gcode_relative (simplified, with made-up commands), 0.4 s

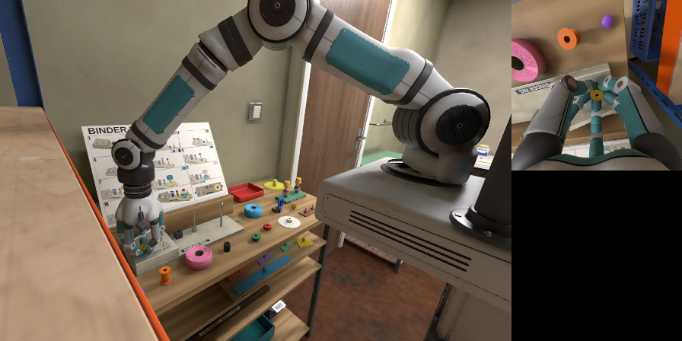R 523 405 62, 0 0 -100, 94 35 0, 17, tips 0 -16 146, 16 -5 147, 10 14 146, -10 13 146, -15 -5 147. Base. Camera -32 563 458, 68 -66 -31, -68 -73 7

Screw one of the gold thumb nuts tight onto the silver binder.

G91 G1 X-0.1 Y-0.4 Z-0.2 A0.0 B0.2 C-31.2 S2.3
M100 (little) 0.6 -0.9 -0.9
